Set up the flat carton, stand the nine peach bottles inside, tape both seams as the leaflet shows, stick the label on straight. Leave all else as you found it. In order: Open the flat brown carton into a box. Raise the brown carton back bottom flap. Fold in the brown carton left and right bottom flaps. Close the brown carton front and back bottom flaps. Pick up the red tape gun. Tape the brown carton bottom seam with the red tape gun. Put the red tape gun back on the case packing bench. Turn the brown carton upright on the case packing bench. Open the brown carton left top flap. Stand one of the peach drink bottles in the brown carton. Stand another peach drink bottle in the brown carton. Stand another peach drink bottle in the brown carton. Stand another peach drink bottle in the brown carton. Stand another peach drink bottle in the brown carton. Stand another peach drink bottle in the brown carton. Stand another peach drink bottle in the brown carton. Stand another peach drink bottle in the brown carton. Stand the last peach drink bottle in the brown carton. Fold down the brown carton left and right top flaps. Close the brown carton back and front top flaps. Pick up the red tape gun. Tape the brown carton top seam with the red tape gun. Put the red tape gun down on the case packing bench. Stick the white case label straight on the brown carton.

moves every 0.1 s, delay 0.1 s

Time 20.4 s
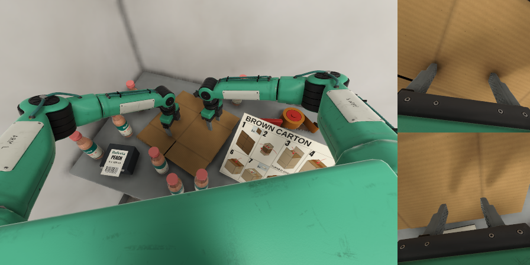C559 R522677370517598488557500582060e591590339 L469687374506600497534501594096e406590317 E490558

R500517499
R500518499
R500514499
R500511499
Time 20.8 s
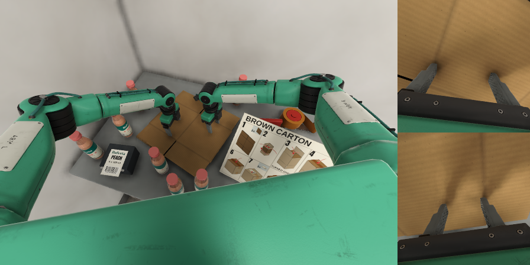C559 R522683370517598488557500582060e590593339 L469687374506600497534501594096e406590317 E490558

R500508499
R500504499
hold
hold
R499502509500496500500 L498504500501496500500
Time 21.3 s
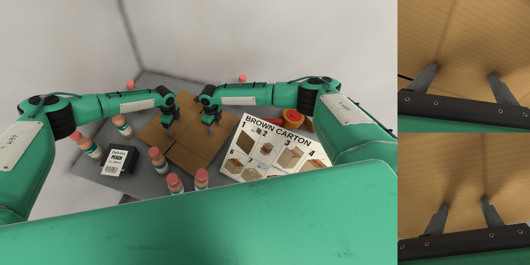C559 R522686371517598488557500582060e589594339 L469686374506600497534501594096e406590318 E490558

R498502519500492500500 L497504502501491500500
R493502520500490500500 L492505501500490499500
R487502518500490500500 L488504499500490499500
R483503518500490500500 L484504499501490500500
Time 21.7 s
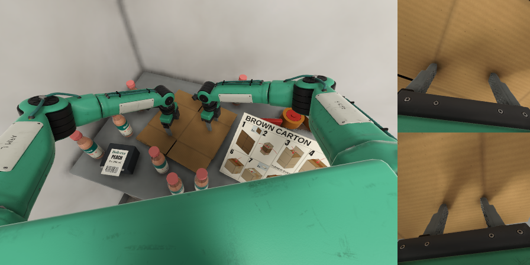C559 R521686377518598490549500587060e585594341 L468686375506600498524501597096e405590318 E490558

R482503521500489500500 L484504501501489500500
R487502525501488500500e471499504 L490504504500488500500e498501499
R493502526501488500500e475498503 L496505505500489500500e504501501
R498503518500493500500 L500504504501493500500
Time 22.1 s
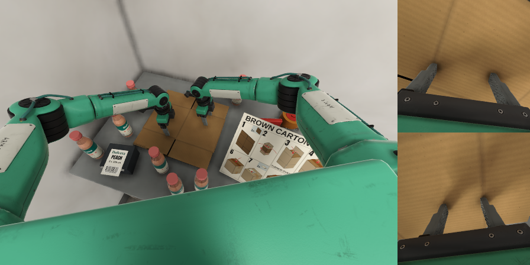C559 R515686387520598493534500594061e574594343 L463687376506600499507501600096e402590316 E490558

hold
hold
R501503500501500500500
hold
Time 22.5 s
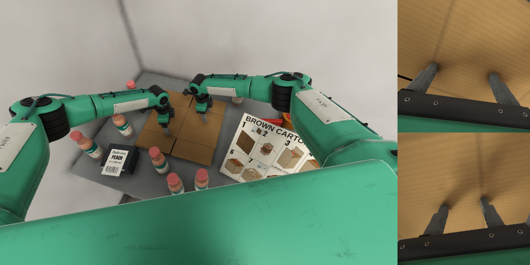C559 R514686391520598494528500596060e570594343 L462687377506600500501500600096e402590316 E490558

R502503501 L501504501
R505503509501499501500 L505504507500499499500
R509504518501497502500 L509504513500498499500
R510504523501495503500 L512504514501495500500
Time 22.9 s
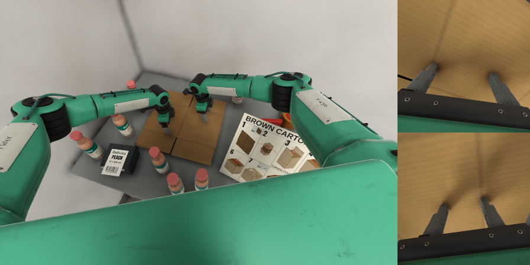C558 R514686393519598495527500596061e570594343 L463687378507600499500501600096e404590317 E490558

R509504525502493503500 L512504512500493500500
R508503525501492504500 L513505509500491499500
R507504525501490504500 L513505507501490499500
R507504525502489504500 L514504505500490500500
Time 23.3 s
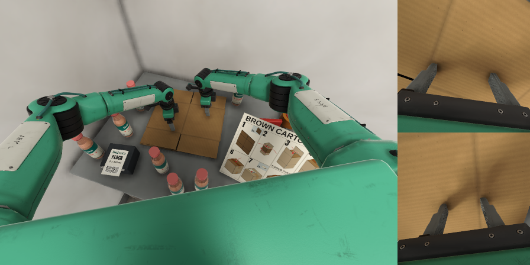C558 R517686402515599497519500598060e568594343 L467687383506600500492500600096e410592319 E490558

R507504522501490504500 L514504504500490500500
R506504514501494502500 L511504502
R503502505 L505503500500498499500
R502494501 L502495499
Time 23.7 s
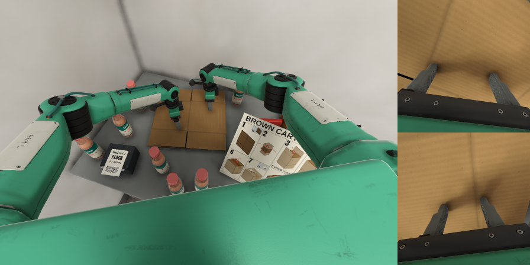C559 R519687412508600499503500600061e565595343 L472687386506600501477500597096e415593320 E490558

R501483500 L501484499e495490503
R500471499e511483506 L501471499e491482504
R500467497e510481506 L500467497501500500500
R500478497 L500479497
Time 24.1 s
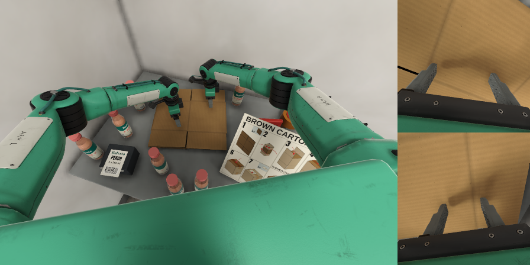C559 R519682411509600500503500600060e570590343 L473682384506600501477500597096e412588319 E490558

L499493499
hold
hold
R500498499
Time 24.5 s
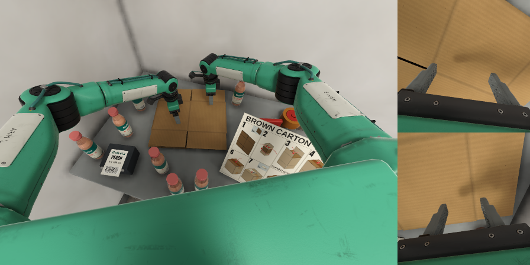C559 R519675411509600500503500600060e572587344 L473675385506600502477500597096e410585320 E490558

hold
R500497498 L500498497
hold
R500498498
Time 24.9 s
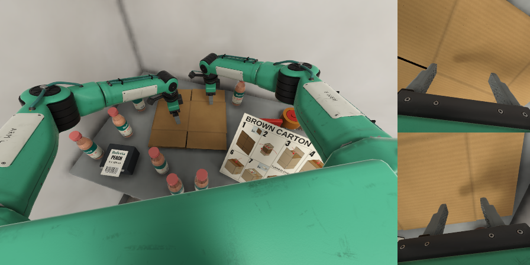C559 R519675411509600500503500600060e572587344 L473675384507600502477500597096e410585320 E490558

hold
hold
hold
R512500482 L476501497500505499464
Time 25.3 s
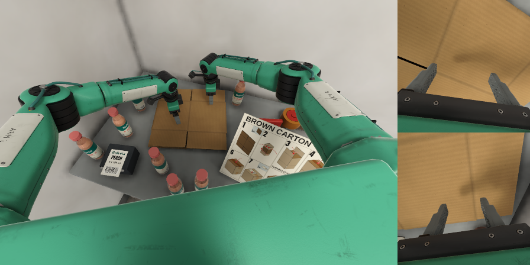C559 R519674411509600500503500600060e572587344 L473675384507600502477500597096e410585320 E490558

R525501465500501501500 L452502495500511498500
R531502458 L442502494500513498500e462501483
R529502457500501502500 L443502494501513498500e466499484
R529502458 L442502495501513498500e468499483
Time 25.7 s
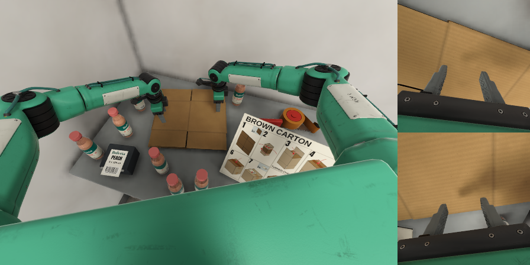C559 R528675399508600500504499600060e589586341 L456676383509600500490500599060e398585315 E490558

R530503459499501501500 L446502496500512498500e473501483
R530503459499501501500 L468501498500507498500e486502490
R528503461500501501500 L489500499
R517501476
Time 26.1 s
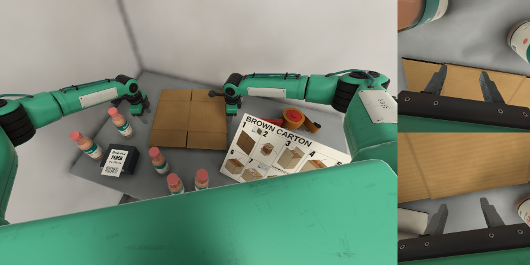C559 R543677379506600500506499600060e610585333 L436677382513599499506500600060e386584308 E490558

R506500491
R500499499499500500500
R499499500 L499500499
R499499499
